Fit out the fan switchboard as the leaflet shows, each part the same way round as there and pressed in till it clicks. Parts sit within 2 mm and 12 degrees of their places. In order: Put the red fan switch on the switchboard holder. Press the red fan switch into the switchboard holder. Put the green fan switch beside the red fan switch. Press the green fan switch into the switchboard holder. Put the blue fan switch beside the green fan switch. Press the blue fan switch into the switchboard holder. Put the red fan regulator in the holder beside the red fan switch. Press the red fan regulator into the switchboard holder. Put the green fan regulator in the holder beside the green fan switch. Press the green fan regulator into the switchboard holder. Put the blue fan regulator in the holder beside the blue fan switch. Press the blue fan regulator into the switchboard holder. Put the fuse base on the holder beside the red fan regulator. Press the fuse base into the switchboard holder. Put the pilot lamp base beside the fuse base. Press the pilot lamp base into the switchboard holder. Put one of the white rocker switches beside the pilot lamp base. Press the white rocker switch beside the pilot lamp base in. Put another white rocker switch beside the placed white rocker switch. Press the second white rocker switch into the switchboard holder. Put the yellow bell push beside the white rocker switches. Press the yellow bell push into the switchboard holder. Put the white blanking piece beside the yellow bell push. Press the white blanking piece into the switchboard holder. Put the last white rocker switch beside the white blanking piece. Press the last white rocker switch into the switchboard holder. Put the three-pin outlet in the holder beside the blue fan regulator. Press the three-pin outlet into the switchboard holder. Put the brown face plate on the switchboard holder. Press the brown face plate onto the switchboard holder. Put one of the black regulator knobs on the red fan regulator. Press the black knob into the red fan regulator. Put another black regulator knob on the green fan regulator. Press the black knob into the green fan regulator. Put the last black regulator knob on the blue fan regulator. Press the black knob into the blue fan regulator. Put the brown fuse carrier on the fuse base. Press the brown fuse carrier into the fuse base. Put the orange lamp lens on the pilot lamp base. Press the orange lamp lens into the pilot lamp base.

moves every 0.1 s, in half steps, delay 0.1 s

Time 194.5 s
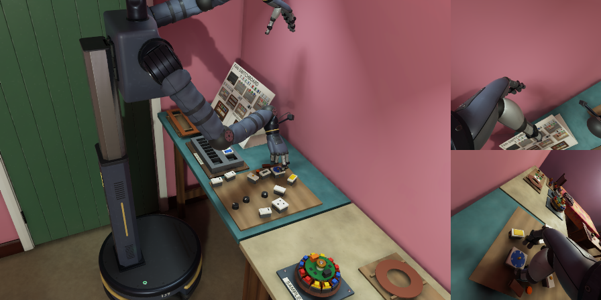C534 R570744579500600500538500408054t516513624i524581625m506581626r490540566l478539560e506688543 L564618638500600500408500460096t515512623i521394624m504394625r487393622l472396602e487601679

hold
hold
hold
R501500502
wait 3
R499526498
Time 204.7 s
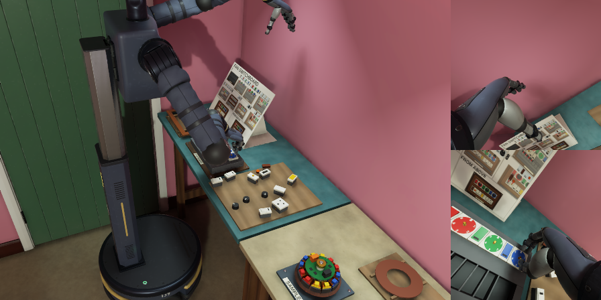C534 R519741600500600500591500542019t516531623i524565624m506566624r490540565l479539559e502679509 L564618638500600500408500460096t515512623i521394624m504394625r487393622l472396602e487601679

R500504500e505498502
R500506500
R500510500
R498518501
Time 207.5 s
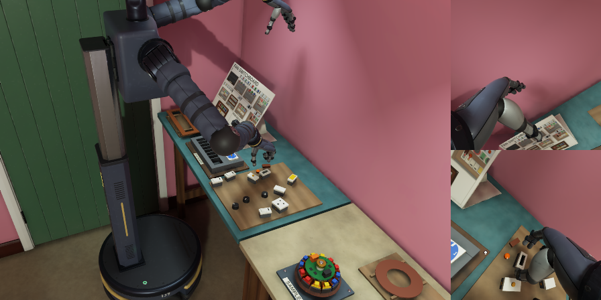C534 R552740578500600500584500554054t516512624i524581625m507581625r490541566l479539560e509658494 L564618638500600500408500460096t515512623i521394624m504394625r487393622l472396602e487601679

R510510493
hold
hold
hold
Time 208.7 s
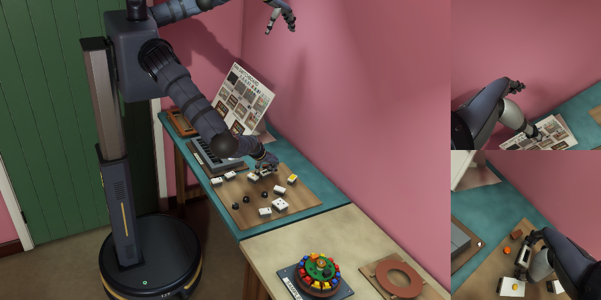C534 R555753575500600500583500556054t516512624i524581625m507581625r490541566l479539560e508664497 L564618638500600500408500460096t515512623i521394624m504394625r487393622l472396602e487601679

Rt499511500i500489500m500490500
Rt500511500i499495500m500495499r500500499l500500499
Rt500501500i500498500m500498500r500499500
Rt501506499i499496499m500496499
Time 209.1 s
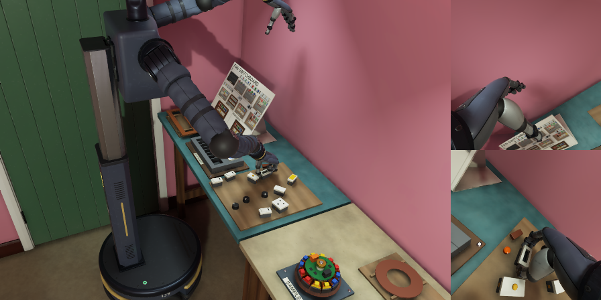C534 R555753575500600500583500556040t515519624i524574625m507574625r490541566l479539560e508664497 L564618638500600500408500460096t515512623i521394624m504394625r487393622l472396602e487601679

Rt502522495i499486498m499487497r500500498l501500498
Rt504538487i498480495m499480493r500500497l501500497
Rt504540484i498479494m499480492r500500497
R500496500t504541484i498478494m499479492r500500497l501500497
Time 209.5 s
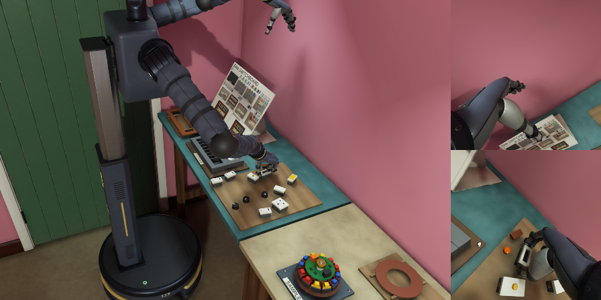C534 R555753575500600500583500556037t515521624i524572625m506572625r490540564l479539557e508664497 L564618638500600500408500460096t515512623i521394624m504394625r487393622l472396602e487601679

R500484500r500500497
R500468500t503537486i498479494m500480493r500500497l500500498
R500452500t502532489i498482495m500483494r500500497l500500498
R497442503500494500500t502526493i498485497m500486496l500500498
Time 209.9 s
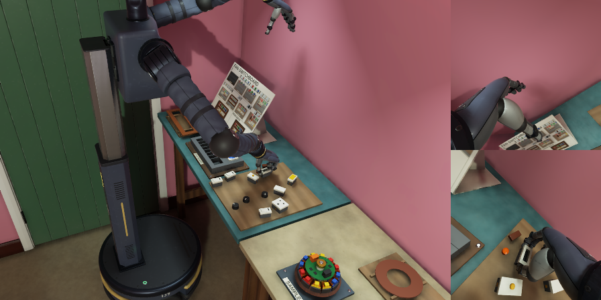C534 R555749575500600500583500556036t515522624i524572625m506572625r491540561l479539554e508662496 L564618638500600500408500460096t515512623i521394624m504394625r487393622l472396602e487601679

R481450515502472499500t502521495i499488498m499488497r500501498l500501498
R459464532504448500500t501518496i499489498m499489497r499501498
R447470544506434504500t501516496i499490498m499491497e527456501
R443474548506428504500t501515497i499492498m500492498r499501499l500501499e539452513
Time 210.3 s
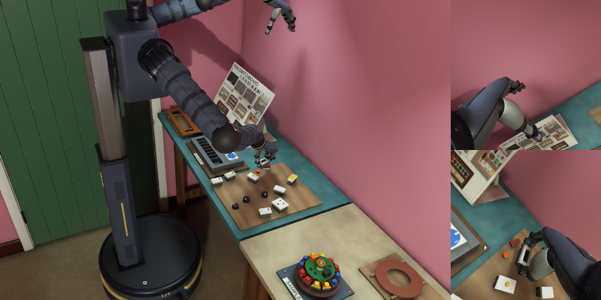C534 R551739579500600501570499571037t515521624i524572626m506572625r490540558l479540552e510655493 L564618637500600500408500460096t515512623i521394624m504394625r487393622l472396602e487601679

R445484547506432504500t501517496i499491498m500491497e545456526
R449492543506440504500t502524494i499488497m500488496r500502499l500501499
R455496540506444504500t503529492i499485497m499485495
R457498540504444505500t503530491i498485496
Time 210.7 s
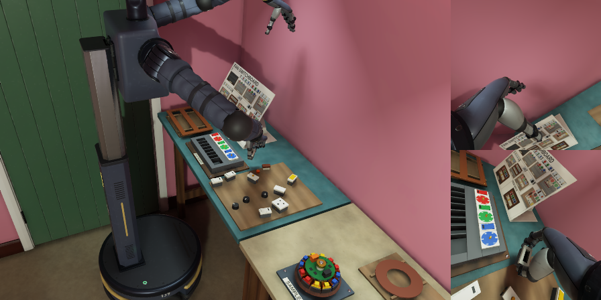C534 R539735589496600505528497596037t514520624i524572625m506572625r490541557l478541551e519646498 L564618638500600500408500460096t515512623i521394624m504394625r487393622l472396602e487601679

R457500540502446505500i498485496r500501499e525510539
R449500543502440505500t503529491e509538535
R439500550503430507500t502528492m500486495
R437498555503426507500t502527493i499486497
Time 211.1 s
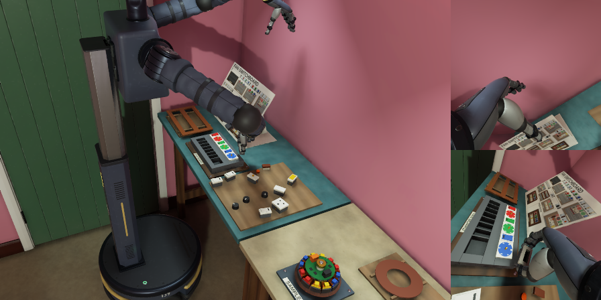C534 R528735597491599504485495599036t515521624i523572625m506572625r490543556l478541551e525647506 L564618638500600500408500460096t515512623i521394624m504394625r487393622l472396602e487601679

R436500558502424508500t502525493i499487497m500487496
R436500558499424507500t502524494i499488497m500488496
R436500558499424507500t502522495i499489498m500489497e524520615
R438500557499424507500t502521495
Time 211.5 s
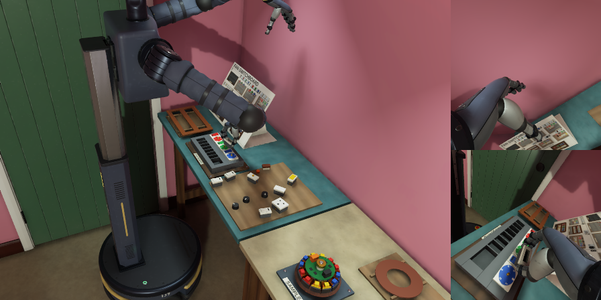C534 R514735609484599498435491575036t514521624i524572625m506572625r490543556l478541551e529655525 L564618637500600500408500460096t515512623i521394624m504394625r487393622l472396602e487601679

R435500556496424506500t502520495i499490498m499490497
R434502557496426506500t502519496
R435506556495426504500t502520496e479512646
R435512556494424505500t502522494i499489497m500489496e460508654
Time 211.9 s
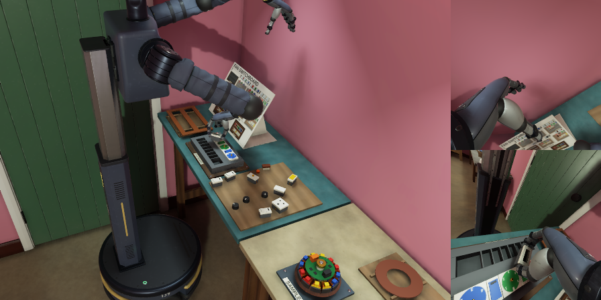C534 R500735621483598487405487528037t515521624i524572625m506572625r490543556l478541551e530660553 L564618638500600500408500460096t515512623i521394624m504394625r487393622l472396602e487601679

R435514556493424503500e440512653
R441514549495434502500t502524494i499488497m500488496e427522624
R455510536496452500500t502527493i498486497m499487496e432524586
R472514520497472499500t503529491m499485495e447524548
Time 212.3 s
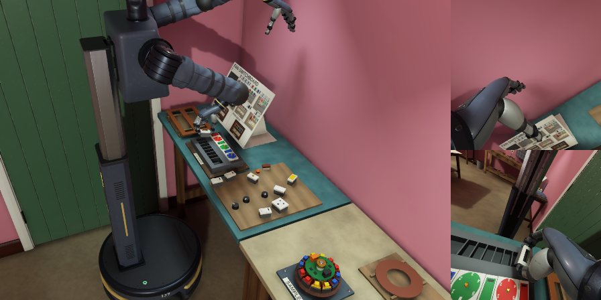C534 R487738632491596475404484475037t515521624i524572625m507572625r490543556l478541551e518663584 L564618638500600500408500460096t515512623i521394624m504394625r487393622l472396602e487601679

R490522507500488500500t503529492e464526518
R500522500t503527492m500486495e479522503
hold
Rt502526493i499487497m500487496
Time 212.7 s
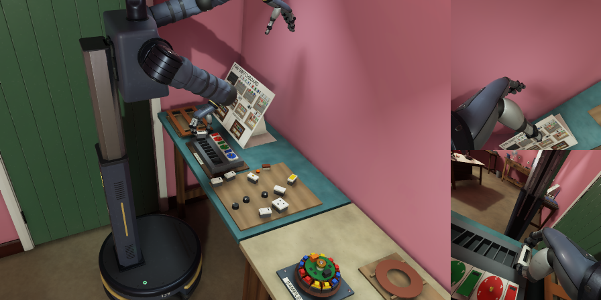C534 R484742635494596473409483463036t514521624i523572625m506572625r490543556l478541551e510668590 L564618637500600500408500460096t515512623i521394624m504394625r487393622l472396602e487601679

Rt502525494
hold
R499502498t502522494i499488497m499488496
R497506499t502521495i499489498m499489497
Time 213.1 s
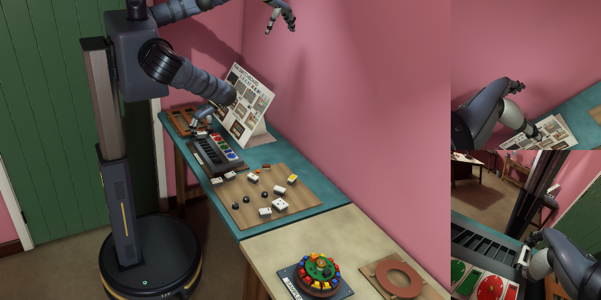C534 R484742635494596473409484463037t515521624i524572625m507572625r490543556l478541551e510668590 L564618638500600500408500460096t515512623i521394624m504394625r487393622l472396602e487601679

R497508499t502520495i499490498m499490497e489512501
R498510501t502523494i499489497m499489496e487516500
R499510503i499488497e488510503
R500504504m500488496e493504508
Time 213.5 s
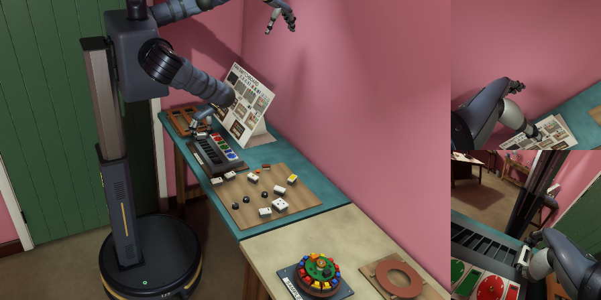C534 R483744635494596473408484463037t515521624i524572625m506572625r490543556l478541551e508670590 L564618638500600500408500460096t515512623i521394624m504394625r487393622l472396602e487601679

R502502505t502525493i498487497m500487496
R503500507t502526493
R502502504505498498500
R500506496520498495500i499486497
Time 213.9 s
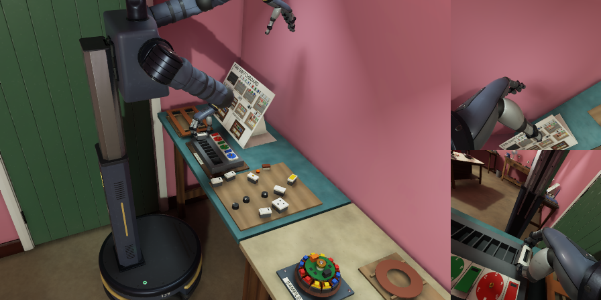C534 R484745636494596473409484463036t515521624i524572625m507572625r490543556l478541551e506671592 L564618638500600500408500460096t515512623i521394624m504394625r487393622l472396602e487601679

R500510491529498496500m499486495e530520436
R501512488531498497500e525524429
R499510489528500498500
R499506494517500499500
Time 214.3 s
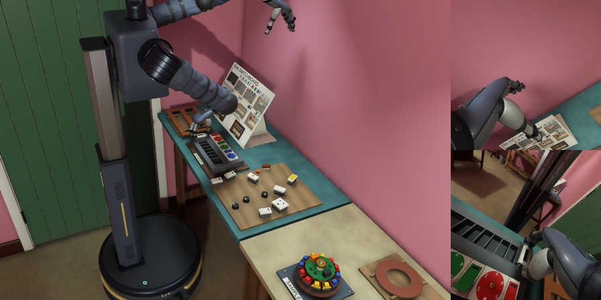C534 R484746635497599490409493459036t515521624i524572625m506573625r490543556l478541551e512674581 L564618637500600500408500460096t515512623i521394624m504394625r487393622l472396602e487601679

R500504496508500498500
R499502498
Rt502524494i498487497m500487496
hold
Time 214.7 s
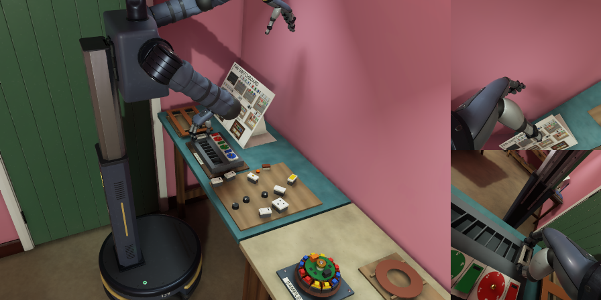C534 R484747634498600499409498459036t515521624i524572625m506572625r490543556l478541551e514675576 L564618638500600500408500460096t515512623i521394624m504394625r487393622l472396602e487601679

hold
Rt501512498i499493499m499494499
R500500500t500501500i501500500m499500500
Rt500499500i500502500m500501500
Rt500498500i500503500m500503500
Rt500497500i500503500m500504500
R500496500t500494500i500505500m500505500r500499502l500499501
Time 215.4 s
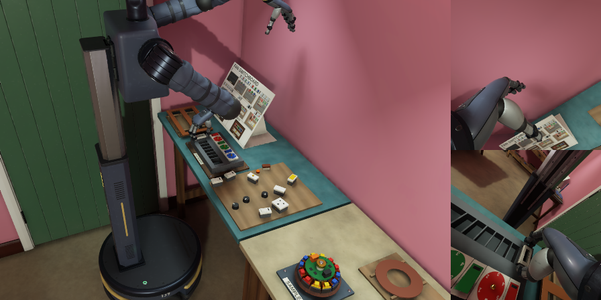C534 R484747634498600499409498459041t515519624i524575625m506575626r490543556l478541551e514675576 L564618638500600500408500460096t515512623i521394624m504394625r487393622l472396602e487601679

R499488498r500497503l501498505
R500480500r500498506l500499504
R501476502501498497500t501500500r500499504l500499503
R499476503503498497500l500499504
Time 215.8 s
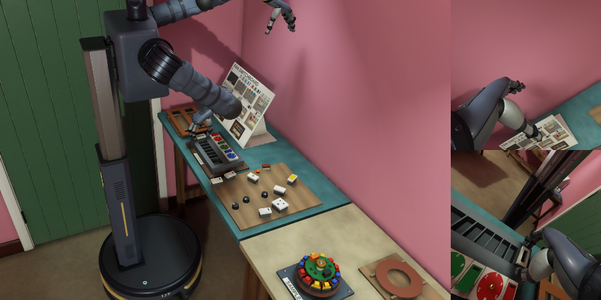C534 R484744634498600499409498459051t515513624i524579625m506579626r490540560l478540555e515674575 L564618638500600500408500460096t515512623i521394624m504394625r487393622l472396602e487601679

R498484501t500501500r500500502l501499504
Rr500500502l501500504
R500500500r500500502l501500502
Rr500500502
Rt500504500i500496500m500495500r500500503
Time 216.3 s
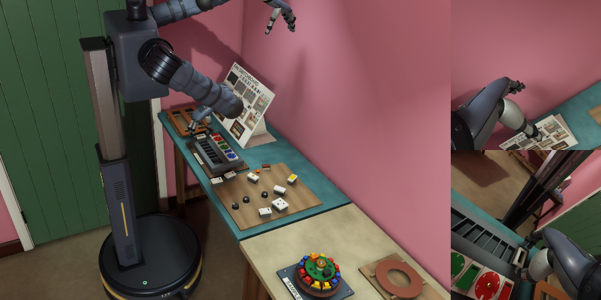C534 R484741635500600500409500458050t515514624i524579625m506579626r490540564l479539559e516673574 L564618638500600500408500460096t515512623i521394624m504394625r487393622l472396602e487601679

Rt500508500i500492500m500492500r500500502
Rt501511499i499495500m500494499r499500500l500501499
Rt500502500i500498500m500497500r500500501l500501500
Rt500503500i500495500m500496500
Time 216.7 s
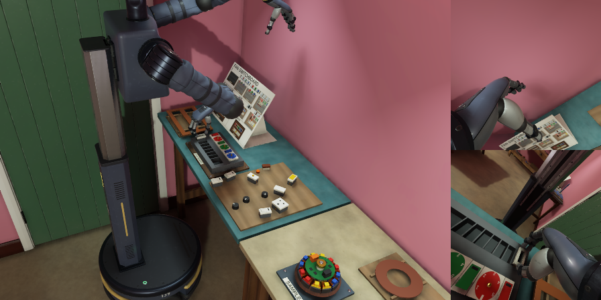C534 R484741635500600500409499458035t515523624i523573625m506572625r490540565l479539559e516673575 L564618638500600500408500460096t515512623i521394624m504394625r487393622l472396602e487601679

Rr500500501l500500501
hold
Rt501510498i499495499m500494498r500500499l500500499
Rt502524493i499488497m499488496r500500497l500500497
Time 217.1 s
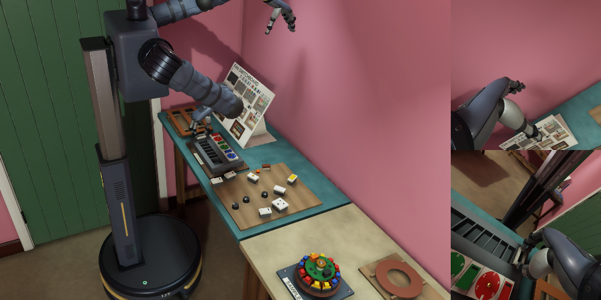C534 R484741635500600500409499458030t515524624i524568625m506569625r490540566l478539560e516673575 L564618638500600500408500460096t515512623i521394624m504394625r487393622l472396602e487601679

R500502500t500502500i500498500m500498500r500500499l501500500
Rt499492502i501504501m500505502r500500501
R500504500l500500501
R500508500l500500501
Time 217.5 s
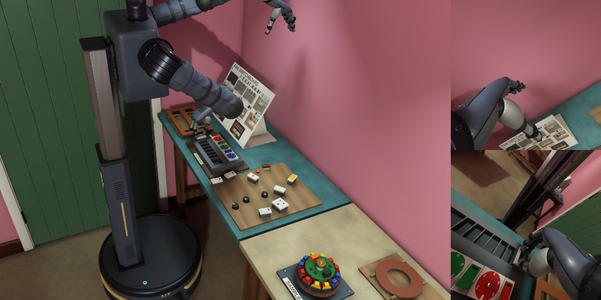C534 R484742635500600500409499458022t515529623i524566625m506566625r490540566l479539559e516673575 L564618638500600500408500460096t515512623i521394624m504394625r487393622l472396602e487601679

R500514500i500502500
R500520500t500498501
R500524500
R500526500t500498501
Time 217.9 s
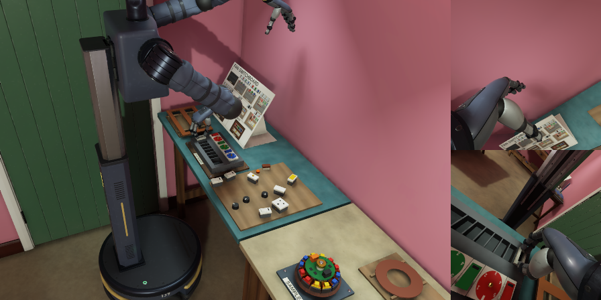C534 R484744635499600500409499458026t515526624i524567625m506567625r490540566l479539560e515674575 L564618637500600500408500460096t515512623i521394624m504394625r487393622l472396602e487601679

R500530500i500502501
R500530500m500502501
R500528500t500498500
Ri500504502
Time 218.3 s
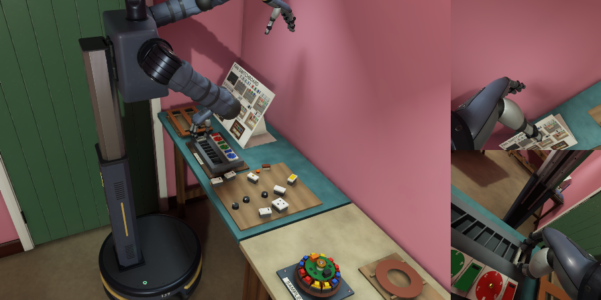C534 R483745634499600500409499458026t515525625i524566624m506566624r490540566l479539560e514674576 L564618637500600500408500460096t515512623i521394624m504394625r487393622l472396602e487601679

Ri500505502m500504502
Rt500499500m501505502
R503524501t500495500i500511502m501511502 L502500505
R503510501t500485500i499522501m501521501
R500492500t499482500i499524501m500523501
R497476499t500490500i499524500m500520500
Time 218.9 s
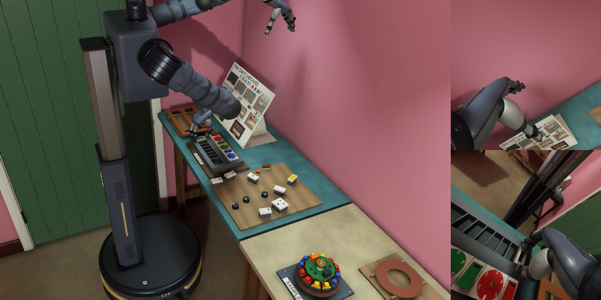C534 R484745635499600499409499458047t515516624i523577625m507578625r490540566l479539560e514674576 L564618638500600500408500460096t515512623i521394624m504394625r487393622l472396602e487601679

R504460494501502497500t500499500i500503500m499502500
R523460470501516497500t500503500i501493500m500494500
R547466443500530500500i501491500m500492500e544482414
R566474424501536502500m500495500
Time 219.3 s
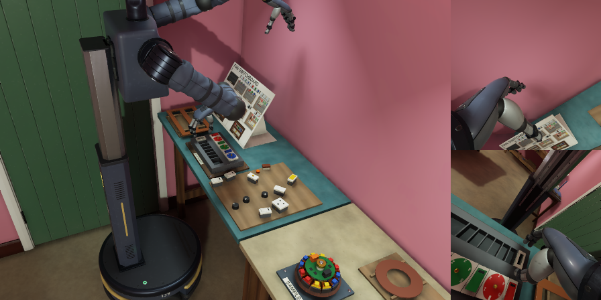C534 R487738630501600500406500465058t515512624i523585625m506585625r490540566l479539560e518673570 L564618638500600500408500460096t515512623i521394624m504394625r487393622l472396602e487601679

R575482418501540502500i500498500
R575492413500542500500
R573498414500542500500
R573500414498542501500
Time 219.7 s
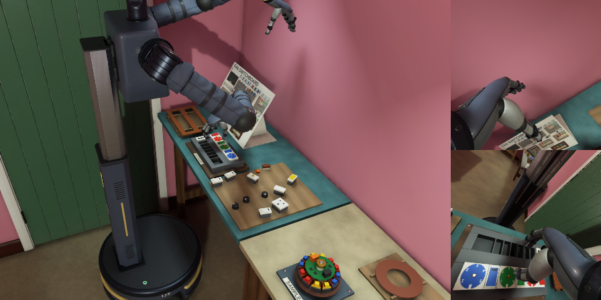C534 R503734612500600500400500495054t515512624i524581625m506581625r490540566l479539560e525669545 L565618638500600500408500460096t515512623i521394624m504394625r487393622l472396602e487601679

R575500413498542501500
R575500413500540500500e491468403
R575502413500540500500
R575508413500542500500
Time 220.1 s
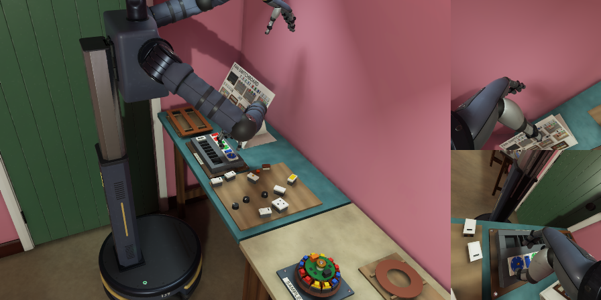C534 R519734593500600500404500526054t515512624i524581625m506581625r490540566l479539560e524664522 L564618638500600500408500460096t515512623i521394624m504394625r487393622l472396602e487601679

R573514414500542500500
R570526417499540498500
R566536424499540498500
R552536441500532500500
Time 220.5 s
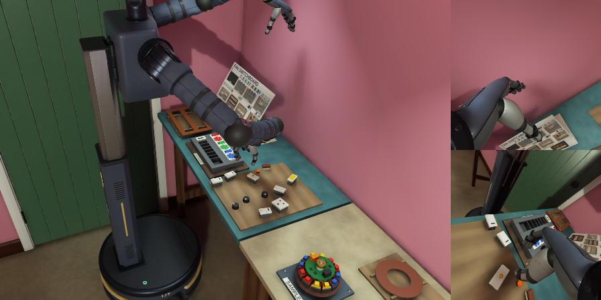C534 R535739575500600500417500555054t515512624i524581625m506581625r490540566l479539560e519659507 L564618638500600500408500460096t515512623i521394624m504394625r487393622l472396602e487601679

R535528460500522500500
R518516481
hold
L498500501
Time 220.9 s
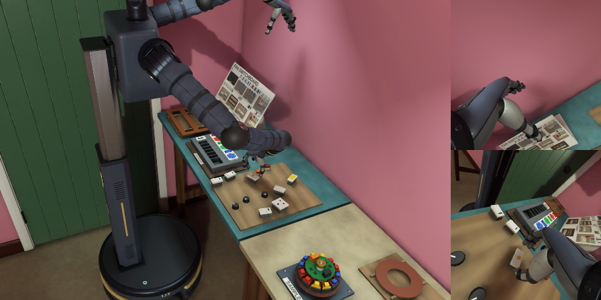C534 R542744568500600500425500566054t515512624i524581625m506581625r490540566l479539560e516660503 L564618638500600500408500460096t515512623i521394624m504394625r487393622l472396602e487601679

hold
R498504501
R497526499e502506508
R496546500e501516517
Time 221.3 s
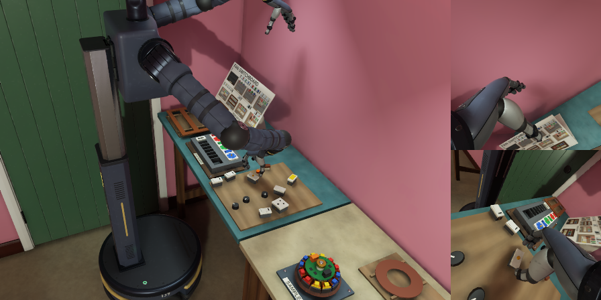C534 R542744568500600500425500566054t515512624i524581625m506581625r490540566l479539560e516660503 L564618638500600500408500460096t515512623i521394624m504394625r487393622l472396602e487601679

R498544501
R498530501
R500512500
R500504500
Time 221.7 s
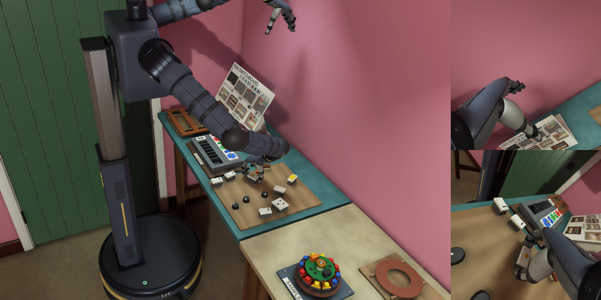C534 R541753568500600500425500566054t515512624i524581625m506581625r490540566l479539560e516663507 L564618638500600500408500460096t515512623i521394624m504394625r487393622l472396602e487601679

R500500500
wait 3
Rt500508500i500492500m500492500
Rt500504500i500498500m500498500
Rt501518497i499491499m500492498r500500498l500500498
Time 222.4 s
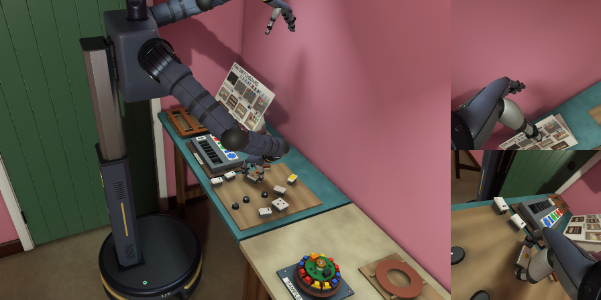C534 R541753568500600500425500566051t515514624i524580625m506580625r490540566l479539560e516663507 L564618638500600500408500460096t515512623i521394624m504394625r487393622l472396602e487601679

Rt500504500i500495500m500495500r500500499l500499500
Rt500498500m500496500r500500501
Rt501511498i500494499m500494499r500500499l501500500
Rt503531491i499488497m499489496r500500497l501501498
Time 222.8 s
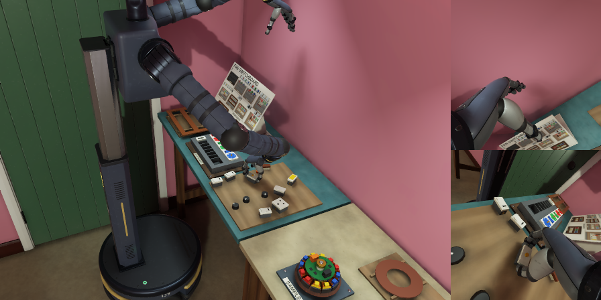C534 R541753568500600500425500566041t515519624i524574625m506574625r490540566l478539560e516663507 L564618638500600500408500460096t515512623i521394624m504394625r487393622l472396602e487601679

Rt505544483i498482495m499483493
R500492500t504540484i498481495r500500497l501500497
R500476500t504540484i498478494m500479493r500500497l500500497
R500460500
